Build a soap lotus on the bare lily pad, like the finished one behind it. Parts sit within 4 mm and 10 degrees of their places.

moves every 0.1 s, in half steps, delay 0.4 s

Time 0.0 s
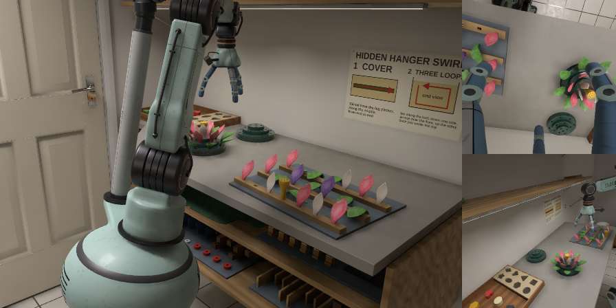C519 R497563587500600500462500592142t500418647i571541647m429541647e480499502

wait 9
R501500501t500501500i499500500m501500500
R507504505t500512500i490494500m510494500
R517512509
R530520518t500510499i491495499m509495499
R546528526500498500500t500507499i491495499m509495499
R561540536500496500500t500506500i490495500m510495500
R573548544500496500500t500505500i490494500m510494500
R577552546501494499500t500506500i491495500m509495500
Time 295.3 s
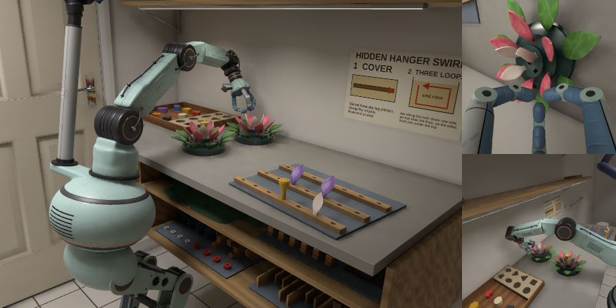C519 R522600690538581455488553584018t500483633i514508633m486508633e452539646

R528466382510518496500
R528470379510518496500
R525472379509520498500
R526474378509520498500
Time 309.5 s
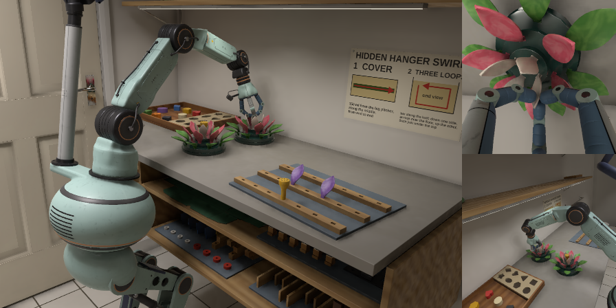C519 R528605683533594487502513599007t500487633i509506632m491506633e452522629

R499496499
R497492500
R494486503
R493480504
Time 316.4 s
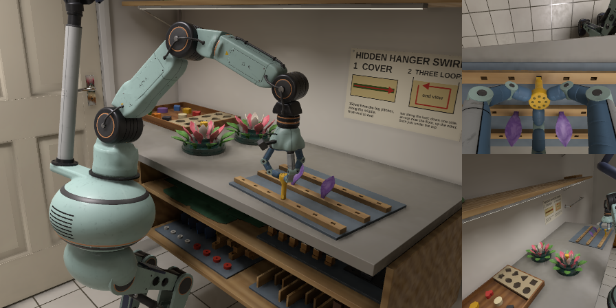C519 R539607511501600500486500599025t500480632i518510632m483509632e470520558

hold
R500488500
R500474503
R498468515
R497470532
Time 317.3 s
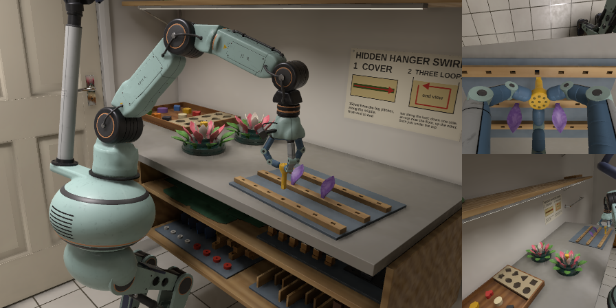C519 R539599513501600500486500599025t500480632i518510632m483509632e468518559

R490480628
R490482628503498500500
R490484628
R490484628501498501500
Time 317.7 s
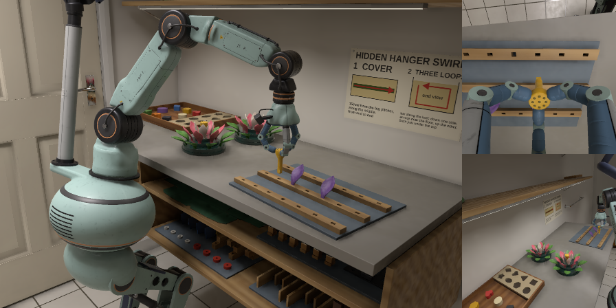C519 R538595533501600500486500599025t500480632i518510632m483509632e463512569

R489484630501498501500
R490484628
R492484627503498500500
R492484627
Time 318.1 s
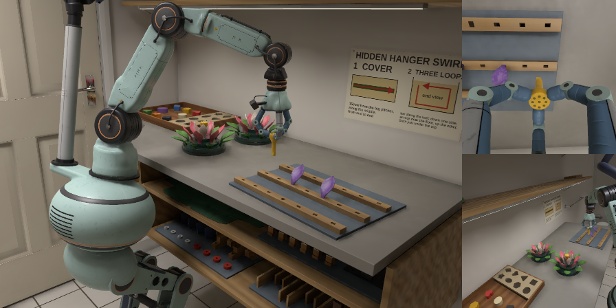C519 R536590565501600500485500599025t500480632i518510632m483509632e453506585

R490482628
R490482628501498501500
R492484627
R490486628
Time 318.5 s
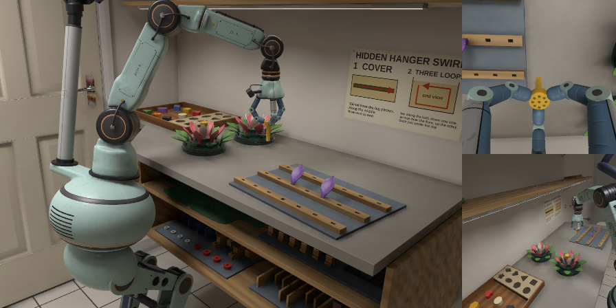C519 R534587593501600501484500599025t500480632i518510632m483509632e448505593

R490484628503498500500
R492484627t500502499i496497497m503497498
R490486628
R490488628503498500500
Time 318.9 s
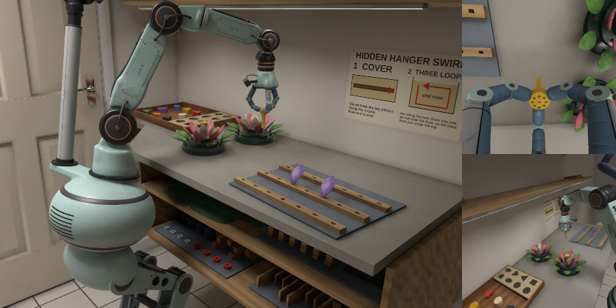C519 R531583621500600500483500599025t500480632i518510632m483509632e448506600

R492494624
R494500614
R495512589
R496524566
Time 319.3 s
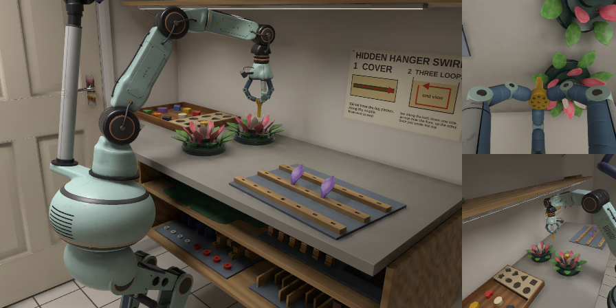C519 R529580649500600501481499598025t500479632i518510631m482508632e452511609

R497542541
R499558520
R500556508
R500546503
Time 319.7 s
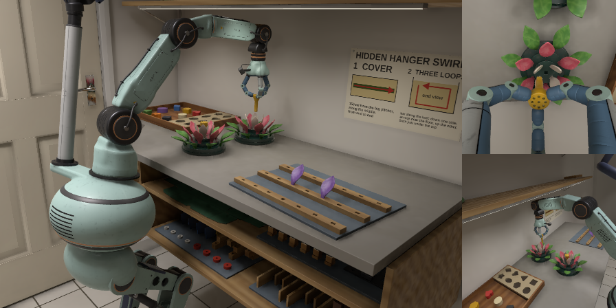C519 R528581668500600501481499598025t500479632i518510631m482508632e456517617

R500530500
R501518499
R501508499
hold
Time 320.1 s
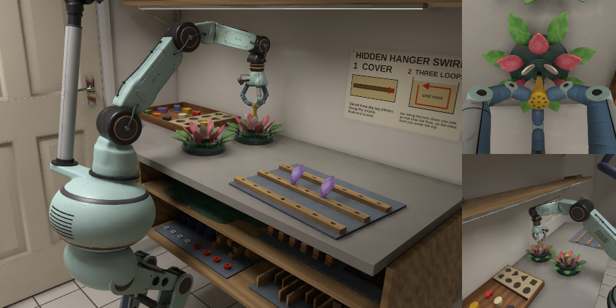C519 R528594673500600502481498598025t500479632i518510631m482508632e458520621

hold
R500500500500498500500
R499504501499494499500
R496508501497492497500
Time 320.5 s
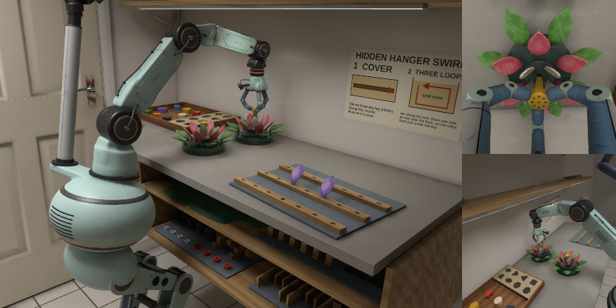C519 R528596673500600502481498598025t500479632i518510631m482508632e459521621

R496510501497492497500
R499508501
R500508503i497497499m504499498
R501508501
R501508501
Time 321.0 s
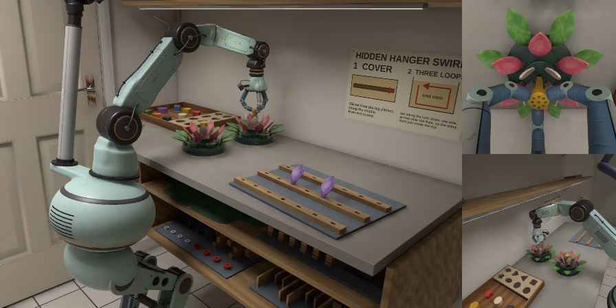C519 R528597673501600501478499597025t500479632i518510631m482508632e458520621

R501508501
R501508501
R500500500
R500498500
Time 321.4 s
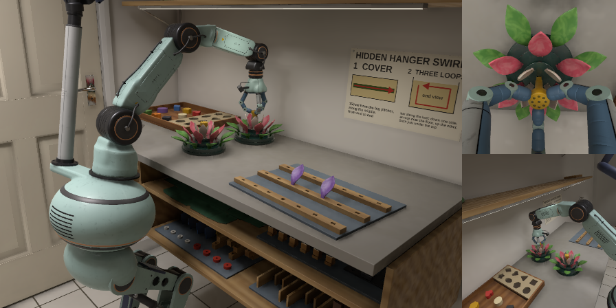C519 R528599673502600500476500597025t500479632i519509632m482509632e458521621

hold
hold
hold
hold
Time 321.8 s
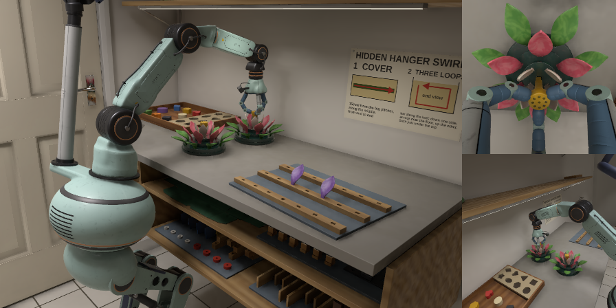C519 R528599673502600500476500597025t500479632i519509632m483509631e458521622

hold
R500502500501500499500
R500504500i495498497m503497498
R500508500
R501512501
R500500500
hold
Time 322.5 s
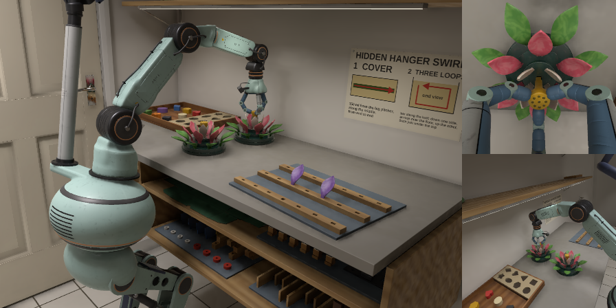C519 R528599674502600501476500597025t500479632i519509632m483509631e458521621

hold
hold
hold
hold
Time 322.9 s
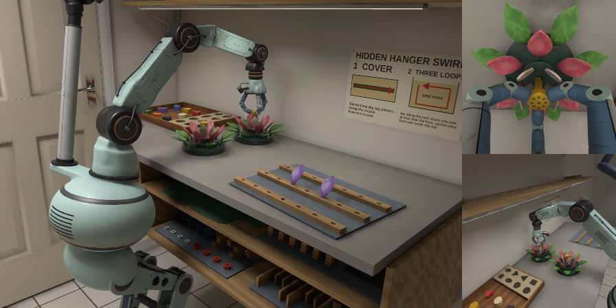C519 R528599674502600501476500597025t500479632i518509631m482508631e458521621

R500496500
R500492500
R500490500i497497499m503499499
R500492500
R500494500
R500498500
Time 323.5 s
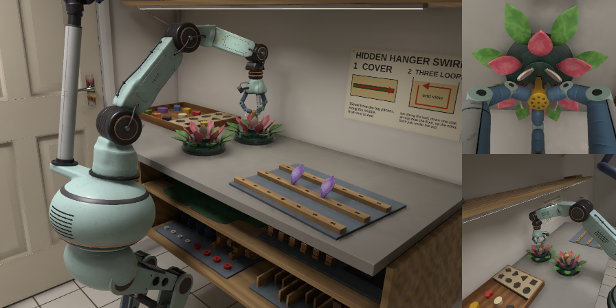C519 R528599674502600501476500597025t500479632i518509631m482508631e458521621

hold
hold
R500502500501504501500
R499502499504508507500
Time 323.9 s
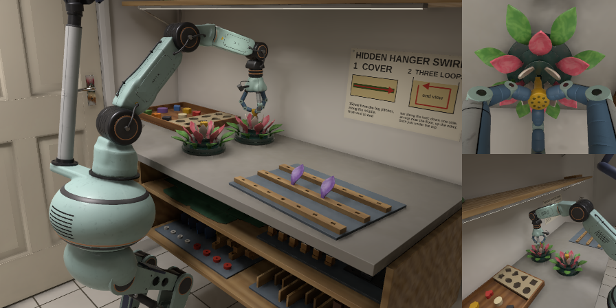C519 R528597674502600501476500597025t500479632i518509632m482509631e458520621

R500504497504506507500
R501506499
R501508501
R500508503
R501508501
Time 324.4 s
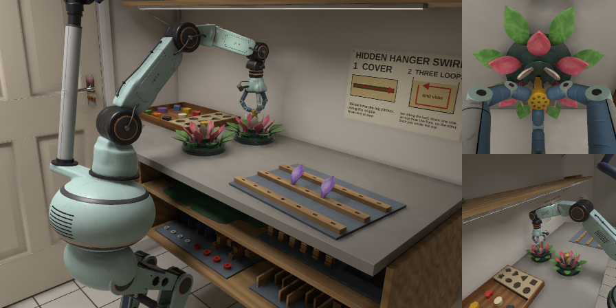C519 R527598673500600502479498598025t500479632i518509632m482509631e459521621

R501508501
R500508500
R500508500
R500510500
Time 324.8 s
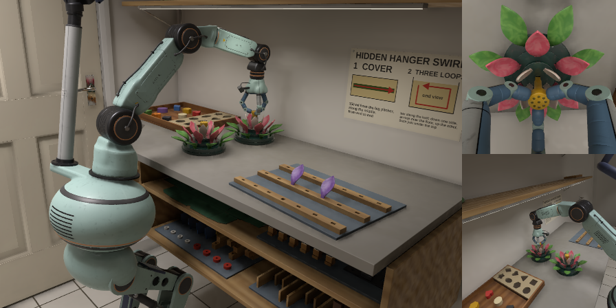C519 R528599674499600503480497598025t500479632i518509632m482509631e459521621

R500512500
R500510500
R500508500
R500506500
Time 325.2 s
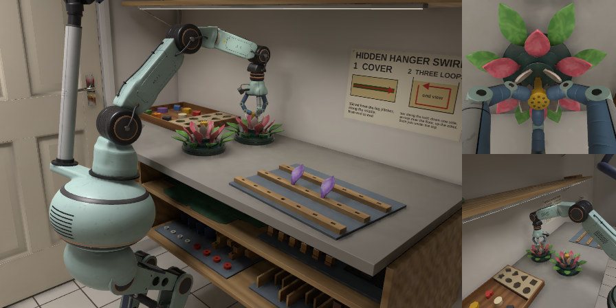C519 R528601674499600503480497598025t500479632i518509632m482509632e460522621

R500500500
hold
hold
hold
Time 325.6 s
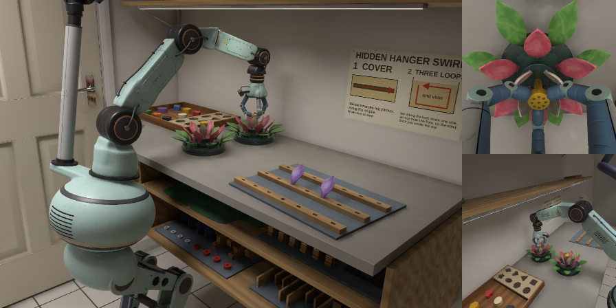C519 R528603674499600503480497598025t500479632i518509631m482509631e460522621

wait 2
Ri497499499m502498500
Rt500501500i499500500m501500500
Rt500499500i501501500m499501500
Rt500496500i503501500m497502500
Ri503501500
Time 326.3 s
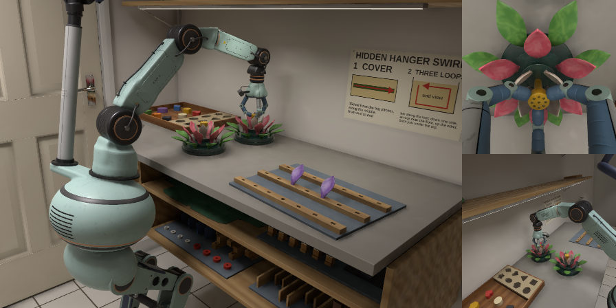C519 R528603674499600503480497598025t500479632i518509632m482509631e460522621

hold
hold
hold
hold
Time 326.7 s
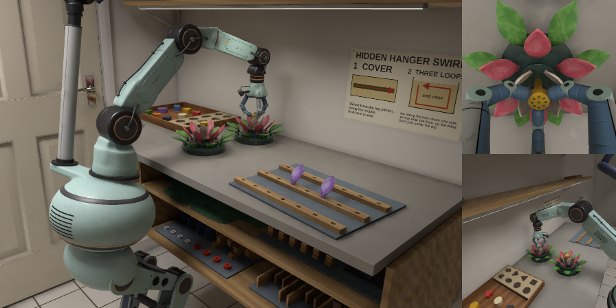C519 R528603674499600503480497598028t500477632i520510632m481509632e460522621

hold
R501498499
R501496499
R500490500i500501500m499501500
R500484500m499502500
R500476500i500502500
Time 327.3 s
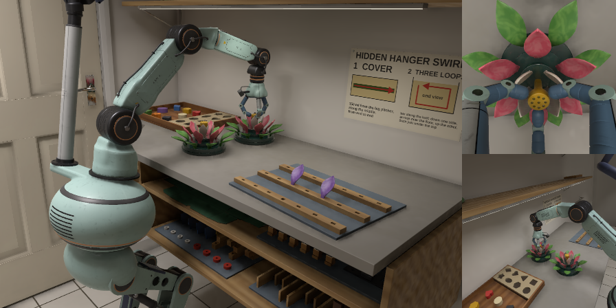C519 R528603674499600503480497598033t500475632i522511632m479510632e460522621

R501472499
R502468496
R502466485t500500501i501500501
R506468468t500493501i507504501m494504501
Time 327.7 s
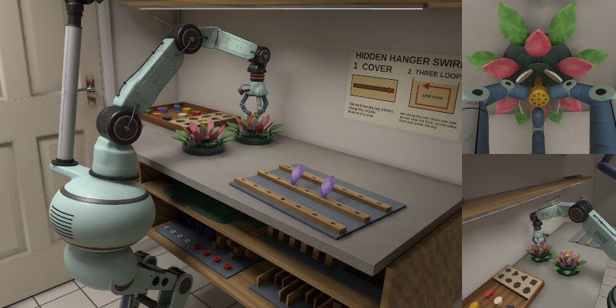C519 R528601674499600503480497598034t500475632i522511632m478511632e460522621

R511474441t500490507i515508512m486509512
R518482413t500485511m487508512
R522484390t500490509i508505508
R522484379
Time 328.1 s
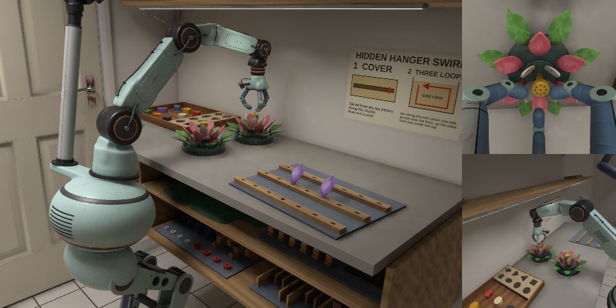C519 R528594672499600503480497598035t500475632i522513632m478512632e459520620

R520486383t500497502
R518488396t500499500
R515490421499500501500t500499500
R511492447
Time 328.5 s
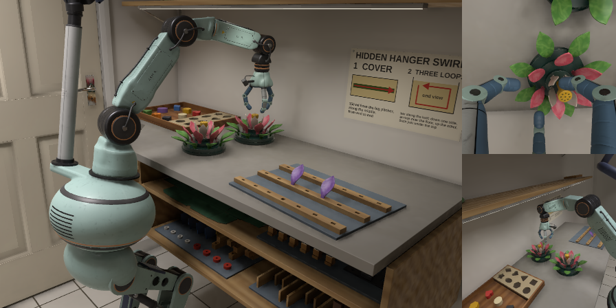C519 R532590654499600504480496598066t500460643i536521644m464521644e456514612

R507494469
R502494482
R500496492
hold
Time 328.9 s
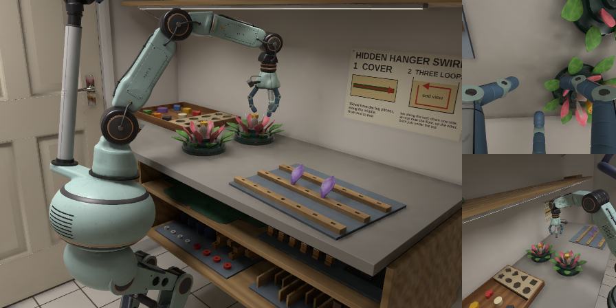C519 R536587632498600504480496598068t500458644i536521644m464521644e455510603

hold
hold
hold
hold
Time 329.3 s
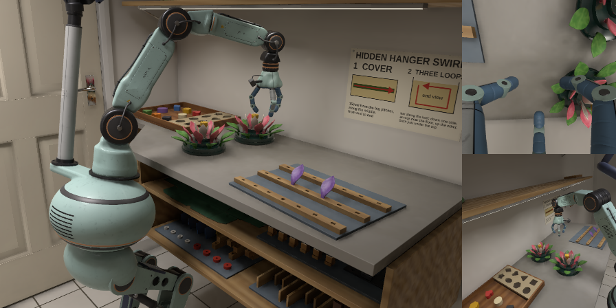C519 R536585627498600503480496598068t500458644i536521644m464521644e454510602

hold
hold
hold
hold
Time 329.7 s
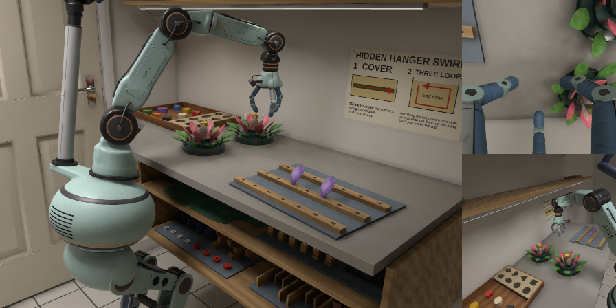C519 R536586627498600503480496598068t500458644i536521644m464521644e454510602

hold
hold
hold
hold
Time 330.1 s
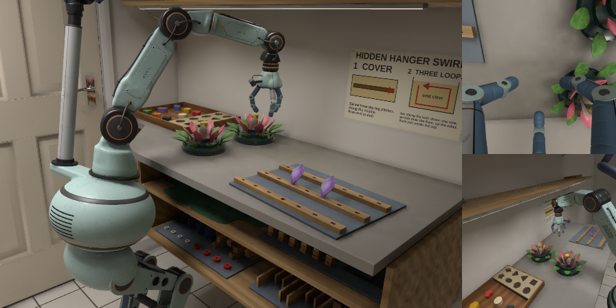C519 R536586627498600503480496598068t500458644i536521644m464521644e454510602

done
